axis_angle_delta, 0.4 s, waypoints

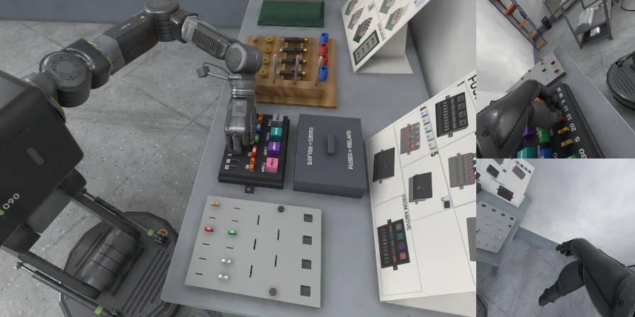R 395 -184 321, 0 0 -100, 100 0 0, 96, tips 15 -12 123, 21 106 124, 4 106 125, -13 107 122, -28 104 102. L 412 341 38, 3 -7 -100, -29 95 -7, 0, tips 14 -39 124, 25 -54 126, 5 -54 125, -10 -43 56, -22 -42 51. Base. Camera 663 -86 655, -30 51 -81, 90 43 -6

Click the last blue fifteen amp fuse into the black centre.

right position: 0.1 0.1 0.1
left position: 0.2 -0.6 1.4; rotation: -0.01 1.00 0.02 0.1; gripper: 0.6; thumb: 0.0 0.3 0.0; index: 0.0 -0.2 0.0; middle: 0.0 -0.2 0.0; ring: 0.0 0.1 0.0; little: 0.0 0.0 0.0
base: 0.0 0.0 0.0
